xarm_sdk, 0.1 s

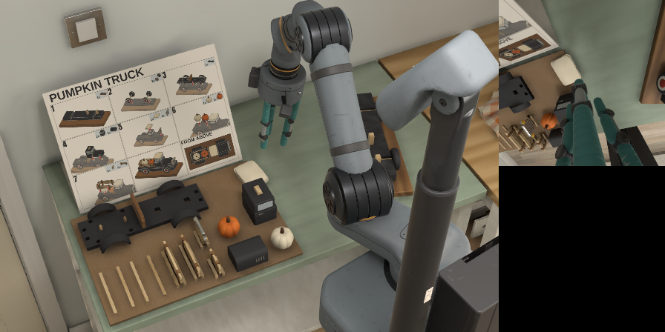R 608 -39 147, 4 13 -99, 24 -96 -11, 40. Base. Camera -516 731 1519, 58 -36 -73, -55 -83 -2
arm.set_servo_cartesian([608.5, -39.5, 147.0, -173.4, -4.1, 13.4])
arm.set_gripper_position(267)
base.move(0.0, 0.0, 0.0)

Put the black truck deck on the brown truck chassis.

arm.set_servo_cartesian([608.7, -10.2, 144.8, -182.5, 3.8, 30.5])
base.move(0.0, -0.2, 0.0)
